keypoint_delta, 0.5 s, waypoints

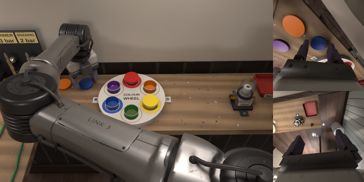R 495 327 545, 0 100 0, 100 0 4, 94. L -185 607 598, -1 100 0, 84 1 55, 56. Base. Camera 637, -1 75 66, 100 1 0

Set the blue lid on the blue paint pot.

R500500500 L500516500492499495509500506 B500500500
